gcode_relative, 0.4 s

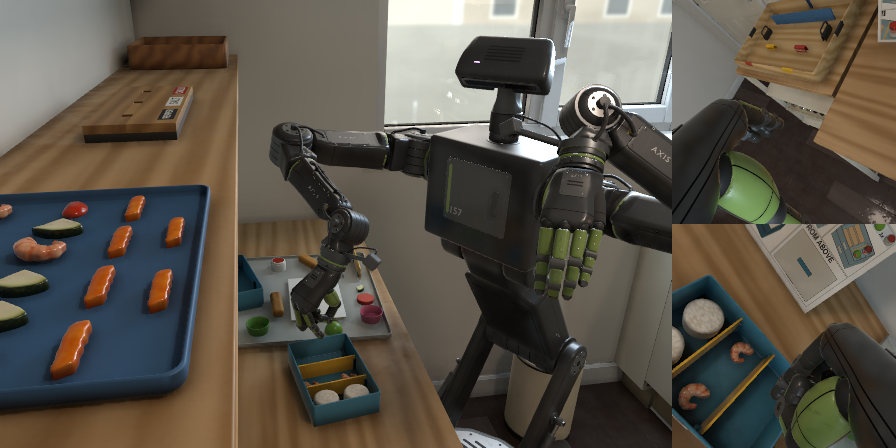R 465 -73 92, -14 2 -99, 98 -11 -14, 0, tips 21 44 81, 17 48 124, 6 43 75, -10 40 66, -22 39 60. L 376 334 374, -1 1 -100, -90 -43 0, 96, tips 15 12 123, 21 -106 124, 4 -106 125, -13 -107 122, -28 -104 102. Base. Camera 1046 678 740, -59 -71 -40, -77 64 0

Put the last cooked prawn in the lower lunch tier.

T1 G91 G1 X4.1 Y-92.2 Z0.9 A0.2 B-2.0 C-11.6 S0.0
